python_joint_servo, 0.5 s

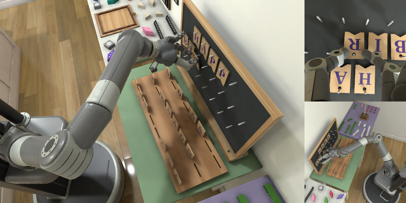R joints 25 58 94 98 -130 72 -40, 736 340 243, 79 27 -55, -32 95 0, 29, tips 0 -27 176, 30 117 163, 0 26 178, -30 116 165. Torso joints 549. Base. Camera 630 -249 851, -7 53 -85, 100 0 -8
arm.servo_j([0.435, 1.021, 1.638, 1.709, -2.270, 1.251, -0.699])
arm.gripper.move(0.029)
arm.move_thumb(0.000, -0.027, 0.176)
arm.move_index(0.030, 0.117, 0.163)
arm.move_middle(0.000, 0.026, 0.178)
arm.move_ring(-0.030, 0.116, 0.165)
torso.move(0.549)
base.move(0.000, 0.000, 0.000)

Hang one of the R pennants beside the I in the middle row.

arm.servo_j([0.417, 1.026, 1.625, 1.680, -2.267, 1.241, -0.708])
arm.gripper.move(0.038)
arm.move_thumb(0.000, -0.032, 0.176)
arm.move_index(0.030, 0.125, 0.157)
arm.move_middle(0.000, 0.030, 0.178)
arm.move_ring(-0.030, 0.123, 0.159)
